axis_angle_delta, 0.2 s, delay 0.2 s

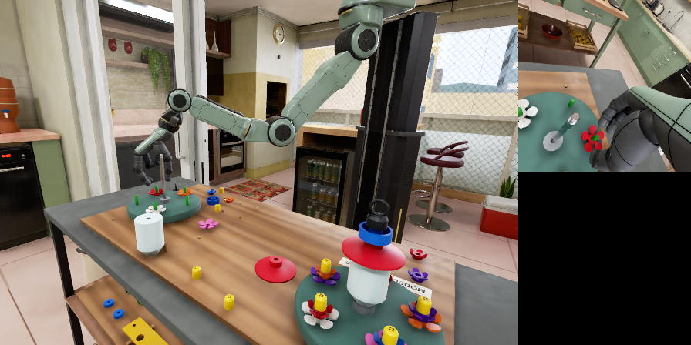R 765 -45 98, -17 4 -98, 96 -24 -17, 41, tips 19 26 149, 30 86 150, 8 86 149, -13 48 80. Base. Camera 725 826 345, -33 -91 -26, -94 33 3

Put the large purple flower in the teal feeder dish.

position: -9.0 1.3 1.3; rotation: 0.00 0.02 1.00 13.7; gripper: 4.2; thumb: 0.0 0.0 0.0; middle: 0.0 -0.1 0.0; ring: 0.0 0.0 -0.1
base: 0.0 0.0 0.0
